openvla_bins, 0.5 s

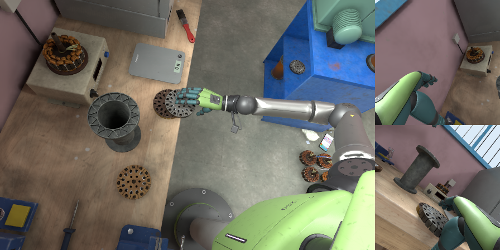R 3 -70 889, -73 15 66, -66 -37 -65, 96, tips 15 -17 120, 21 109 123, 4 108 124, -12 111 120, -28 108 100. L -359 13 317, -13 35 93, 70 70 -17, 96, tips 15 12 123, 21 -106 124, 4 -106 125, -13 -107 122, -28 -104 102. Camera 823, 13 -35 -93

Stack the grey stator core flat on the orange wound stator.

132 126 130 136 78 149 214 128 138 131 128 118 129 128 114 128 127 117 128 129 121 132 128 128 128 128 128 128 255 128 128 128 128 128 128 128 128 128 128 128 128 128 128 128
